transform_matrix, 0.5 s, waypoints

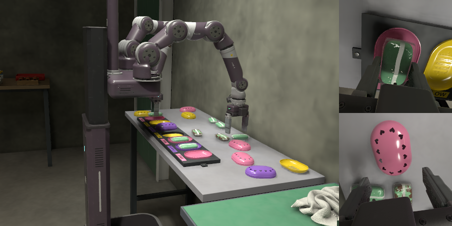R 487 -255 78, 0 0 -100, -99 -17 0, 90. L 233 259 55, 0 -1 -100, 0 -100 1, 49. Base. Camera -328 -1597 520, 32 92 -23, 94 -33 3
right matrix: 0.165 -0.986 0.001 0.487 -0.986 -0.165 0.002 -0.255 -0.002 -0.002 -1.000 0.078; gripper: 0.090
left matrix: 1.000 -0.004 0.003 0.233 -0.004 -1.000 -0.005 0.259 0.003 0.005 -1.000 0.055; gripper: 0.049
base: 0.000 0.000 0.000

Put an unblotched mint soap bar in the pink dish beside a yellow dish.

right matrix: 0.168 -0.986 0.004 0.490 -0.986 -0.168 0.001 -0.269 0.000 -0.004 -1.000 0.058
left matrix: 1.000 -0.005 0.003 0.233 -0.004 -1.000 -0.006 0.260 0.003 0.006 -1.000 0.054; gripper: 0.044
